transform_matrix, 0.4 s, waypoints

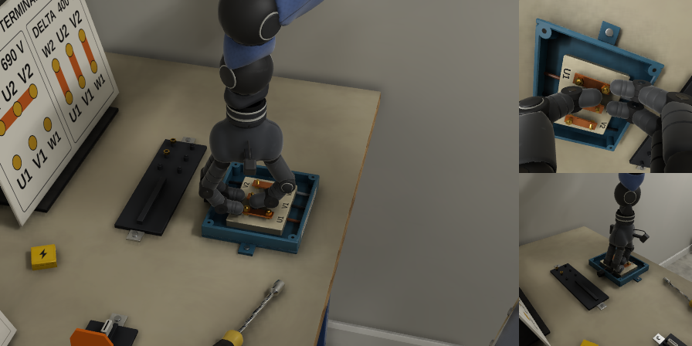R 675 -146 831, 2 -4 -100, 75 66 -1, 7, tips 0 -16 159, 15 15 160, -15 12 159. Base. Camera -25 680 1718, 50 -62 -60, -77 -64 2
matrix: -0.656 0.754 0.024 0.675 0.753 0.657 -0.040 -0.146 -0.046 -0.008 -0.999 0.831; gripper: 0.007; thumb: 0.000 -0.016 0.159; index: 0.015 0.015 0.160; middle: -0.015 0.012 0.159
base: 0.000 0.000 0.000

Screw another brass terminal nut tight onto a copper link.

matrix: -0.658 0.753 0.024 0.674 0.752 0.658 -0.040 -0.146 -0.046 -0.008 -0.999 0.830; gripper: 0.000; thumb: 0.000 -0.011 0.159; index: 0.015 0.010 0.160; middle: -0.015 0.009 0.160
base: 0.000 0.000 -0.001
